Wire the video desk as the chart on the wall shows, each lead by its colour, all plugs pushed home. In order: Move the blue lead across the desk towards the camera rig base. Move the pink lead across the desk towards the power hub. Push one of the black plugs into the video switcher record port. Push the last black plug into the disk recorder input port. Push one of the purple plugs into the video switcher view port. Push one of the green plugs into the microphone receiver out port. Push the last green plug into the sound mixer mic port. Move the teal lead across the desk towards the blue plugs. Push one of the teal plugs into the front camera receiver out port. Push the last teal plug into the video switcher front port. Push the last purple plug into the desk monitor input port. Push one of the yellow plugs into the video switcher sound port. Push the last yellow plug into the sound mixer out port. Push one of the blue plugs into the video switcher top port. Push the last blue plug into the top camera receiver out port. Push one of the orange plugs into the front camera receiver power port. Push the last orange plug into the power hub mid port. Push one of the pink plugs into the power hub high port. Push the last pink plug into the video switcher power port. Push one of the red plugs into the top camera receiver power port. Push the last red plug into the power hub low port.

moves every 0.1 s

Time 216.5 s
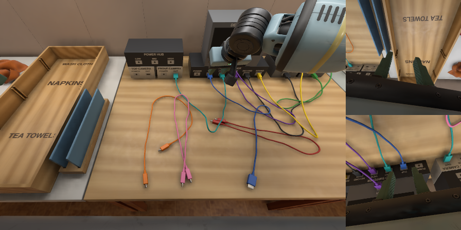C553 R542584360494586551401500489037e603529286 L404553313507597525404500528045e358531242 E500553

R502492464499474500500
R502498464499470500500
R502501464499469500500
R502502463499468500500
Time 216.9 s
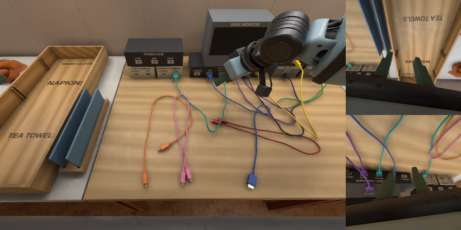C553 R543583344474586543415501447037e617530276 L404552313507597525404500528045e358531242 E500553

R503501463499468501500e525505478
R503501463499468501500e522503479
R503501463500469500500
R504501462500469500500
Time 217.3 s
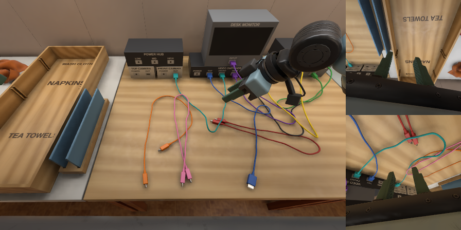C553 R544583328457586527449501414037e627532267 L404553313507597525404500528045e358531242 E500553

R505501462499468500500
R505501462499468500500
R505501462499469500500
R506501461499469500500e506503491
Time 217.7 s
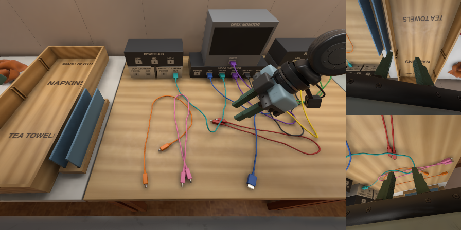C553 R546583311450586504494501400037e632536260 L404553313507597525404500528045e358531242 E500553

R506501462499469500500e506502492
R506501462500469500500e503501495
R507501462500468500500
R508500462500468500500
